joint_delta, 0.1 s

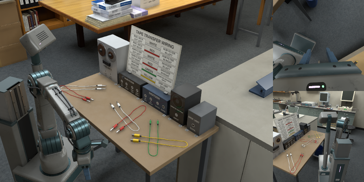R joints 44 0 15 103 3 75 -62, 412 -184 139, 5 3 -100, 53 -85 0, 52. Torso joints 294. Base. Camera 975 -922 1086, -36 77 -53, 91 41 -1

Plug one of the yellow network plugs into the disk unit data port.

R468477521535530492350478 B500500500
